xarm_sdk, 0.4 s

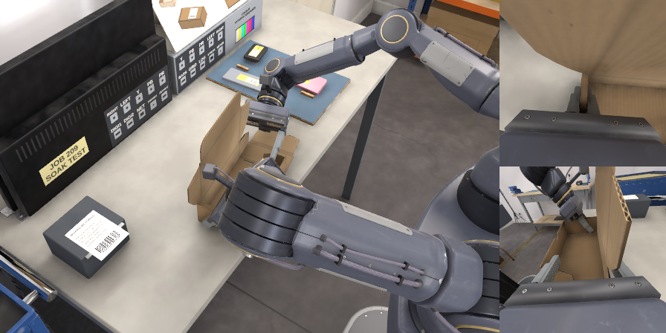R 578 -28 60, -24 91 -33, 97 24 -3, 89. L 561 168 21, 54 9 -83, 17 -99 0, 9. Base. Camera 167 661 875, 35 -58 -74, -84 -55 3
right.set_servo_cartesian([578.5, -28.2, 60.5, -175.4, -70.7, 99.6])
right.set_gripper_position(689)
left.set_servo_cartesian([560.6, 168.3, 20.7, 179.8, -33.4, 9.8])
left.set_gripper_position(72)
base.move(0.0, 0.0, 0.0)

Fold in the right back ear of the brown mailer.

right.set_servo_cartesian([579.9, -28.8, 50.4, -180.2, -70.2, 103.9])
right.set_gripper_position(681)
left.set_servo_cartesian([563.3, 168.3, 23.4, 179.9, -35.8, 9.8])
left.set_gripper_position(68)
base.move(0.1, 0.0, 0.0)
